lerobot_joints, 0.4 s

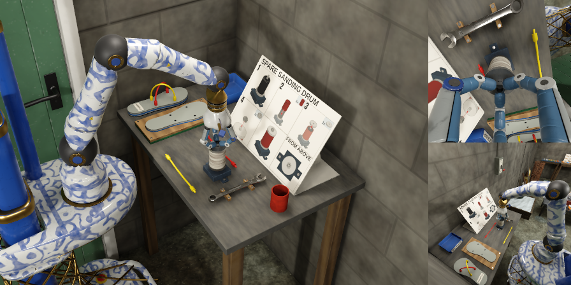R joints 24 18 10 105 -4 56 -139, 475 -113 124, 1 0 -100, -60 80 -1, 13, tips 0 -15 132, 13 6 132, -12 7 132. Torso joints 492. Base. Camera -240 -1244 1248, 41 65 -64, 85 -53 0
{"j1.pos": 23.5, "j2.pos": 18.0, "j3.pos": 10.0, "j4.pos": 105.4, "j5.pos": -3.9, "j6.pos": 56.5, "j7.pos": -139.0, "grip.pos": 9, "thumb_x.pos": 0.0, "thumb_y.pos": -14.7, "thumb_z.pos": 132.2, "index_x.pos": 13.4, "index_y.pos": 6.5, "index_z.pos": 132.5, "middle_x.pos": -11.8, "middle_y.pos": 7.4, "middle_z.pos": 131.5, "t1.pos": 492.1, "forward.pos": 0.0, "left.pos": 0.0, "turn_left.pos": 0.0}

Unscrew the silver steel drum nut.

{"j1.pos": 20.7, "j2.pos": 18.0, "j3.pos": 6.7, "j4.pos": 105.4, "j5.pos": -2.8, "j6.pos": 56.4, "j7.pos": -120.1, "grip.pos": 14, "thumb_x.pos": 0.0, "thumb_y.pos": -19.5, "thumb_z.pos": 131.9, "index_x.pos": 17.6, "index_y.pos": 8.8, "index_z.pos": 132.2, "middle_x.pos": -15.5, "middle_y.pos": 9.7, "middle_z.pos": 131.2, "t1.pos": 492.2, "forward.pos": 0.0, "left.pos": 0.0, "turn_left.pos": 0.0}
